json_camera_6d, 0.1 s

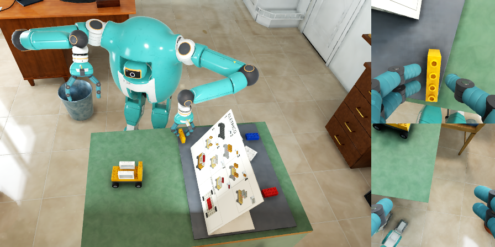R -435 -118 1194, -4 93 36, -91 11 -39, 100, tips 0 -59 145, 12 58 147, -12 58 147. L -16 46 1360, -7 66 75, -95 19 -26, 29, tips 0 23 145, 12 -23 146, -12 -23 147. Base. Camera 1964, 8 -66 -75
{"right": {"position": [-0.435, -0.118, 1.194], "rotation": [0.408, 0.348, -0.844, -0.912, 0.115, -0.393], "gripper": 0.100, "thumb": [0.000, -0.059, 0.145], "index": [0.012, 0.058, 0.147], "middle": [-0.012, 0.058, 0.147]}, "left": {"position": [-0.016, 0.046, 1.360], "rotation": [0.310, 0.728, -0.612, -0.948, 0.187, -0.258], "gripper": 0.029, "thumb": [0.000, 0.023, 0.145], "index": [0.012, -0.023, 0.146], "middle": [-0.012, -0.023, 0.147]}, "base": [0.000, 0.000, 0.000]}

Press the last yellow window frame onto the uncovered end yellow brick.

{"right": {"position": [-0.435, -0.118, 1.194], "rotation": [0.407, 0.350, -0.844, -0.912, 0.114, -0.393], "gripper": 0.100, "thumb": [0.000, -0.059, 0.146], "index": [0.012, 0.058, 0.147], "middle": [-0.012, 0.058, 0.147]}, "left": {"position": [-0.016, 0.047, 1.362], "rotation": [0.310, 0.727, -0.613, -0.948, 0.186, -0.258], "gripper": 0.029, "thumb": [0.000, 0.023, 0.145], "index": [0.012, -0.023, 0.146], "middle": [-0.012, -0.023, 0.147]}, "base": [0.000, 0.000, 0.000]}
